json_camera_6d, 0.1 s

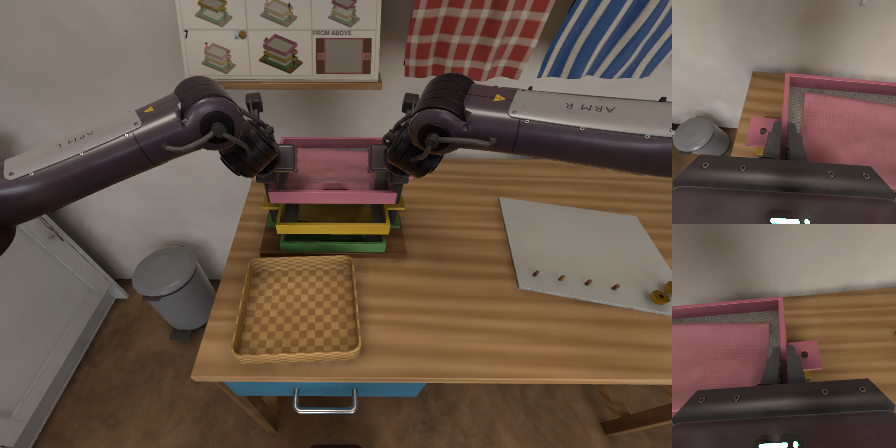R 116 -128 638, 1 -9 100, 100 0 0, 8. L -128 -130 639, 0 -10 100, 100 1 0, 8. Base. Head 0 47. Camera 594, 0 -68 -73
{"right": {"position": [0.116, -0.128, 0.638], "rotation": [0.004, -0.996, -0.092, 1.000, 0.004, -0.005], "gripper": 0.008}, "left": {"position": [-0.128, -0.130, 0.639], "rotation": [0.008, -0.995, -0.098, 1.000, 0.008, -0.001], "gripper": 0.008}, "base": [0.000, 0.000, 0.000], "head": [-0.001, 0.820]}

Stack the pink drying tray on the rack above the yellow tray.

{"right": {"position": [0.116, -0.128, 0.641], "rotation": [0.006, -0.996, -0.092, 1.000, 0.006, -0.007], "gripper": 0.000}, "left": {"position": [-0.129, -0.130, 0.643], "rotation": [0.009, -0.995, -0.096, 1.000, 0.008, 0.002], "gripper": 0.000}, "base": [0.000, 0.000, 0.000], "head": [-0.001, 0.820]}
